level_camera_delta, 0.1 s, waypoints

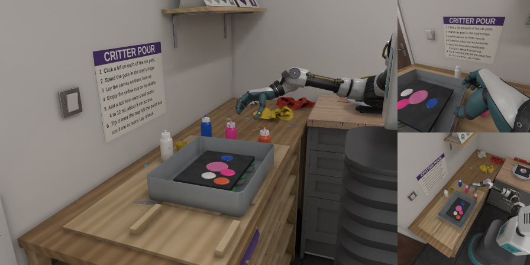R 179 361 1303, -47 76 -44, -86 -29 41, 58, tips 15 11 125, 21 86 126, 4 83 125, -13 85 122, -28 87 109. Base. Camera 568, -1 32 95, 100 4 0

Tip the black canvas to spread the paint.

R460498478529505504502t500499500i500498500m500501500r500500500l500500500 B500500500
